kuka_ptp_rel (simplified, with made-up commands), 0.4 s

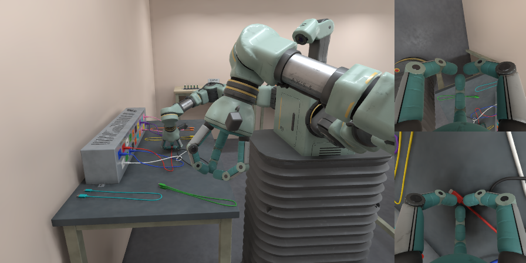R joints 91 45 -109 86 -147 112 95, 548 -420 10, 1 -50 -87, -2 87 -50, 13, tips 0 -15 133, 12 7 132, -13 7 133. L joints 132 73 -101 120 -129 125 21, 420 409 269, 36 13 -93, 87 32 38, 12, tips 0 14 132, 12 -7 132, -12 -7 133. Torso joints 277. Base. Camera 459 829 487, -4 -95 -30, -100 4 -2

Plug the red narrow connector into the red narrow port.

R: PTP_REL {A1 -0.84, A2 -0.25, A3 0.18, A4 -0.29, A5 -0.14, A6 -0.54, A7 0.55}
R: GRIP(0.0)
R: SET_thumb({thumb_x 0.0, thumb_y 6.4, thumb_z 0.1})
R: SET_index({index_x -3.6, index_y -1.8, index_z 0.0})
R: SET_middle({middle_x 3.4, middle_y -1.9, middle_z 0.0})
L: PTP_REL {A1 -0.05, A2 -0.12, A3 0.00, A4 -0.05, A5 0.01, A6 -0.02, A7 0.07}
L: GRIP(12.7)
